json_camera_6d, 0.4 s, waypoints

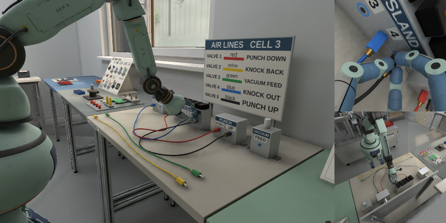R 106 33 966, 68 56 48, 68 -24 -69, 7, tips 0 -3 144, 13 7 146, -8 15 149. Base. Camera 349, 0 -96 -28
{"arm": {"position": [0.106, 0.033, 0.966], "rotation": [0.270, -0.795, 0.544, 0.682, -0.241, -0.691], "gripper": 0.007, "thumb": [0.000, -0.003, 0.144], "index": [0.013, 0.007, 0.146], "middle": [-0.008, 0.015, 0.149]}, "base": [0.000, 0.000, 0.000]}

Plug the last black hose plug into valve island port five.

{"arm": {"position": [0.108, 0.032, 0.968], "rotation": [0.267, -0.797, 0.542, 0.681, -0.242, -0.691], "gripper": 0.016, "thumb": [0.000, -0.016, 0.144], "index": [0.013, 0.007, 0.146], "middle": [-0.014, 0.019, 0.149]}, "base": [0.000, 0.000, 0.000]}
